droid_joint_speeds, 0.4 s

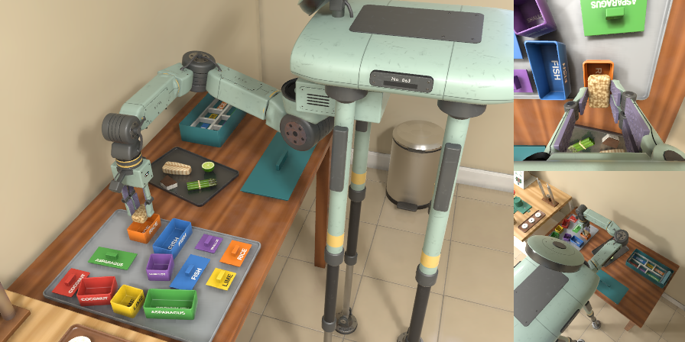R joints 17 101 -84 109 -77 93 3, 588 290 84, 0 -1 -100, 100 1 0, 37. Torso joints 564. Base. Camera -110 1132 961, 32 -74 -60, -93 -36 -5

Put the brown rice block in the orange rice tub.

[-0.04, -0.06, -0.09, 0.02, -0.09, -0.08, 0.06, 0.71, 0.000, 0.000, 0.000, 0.000]
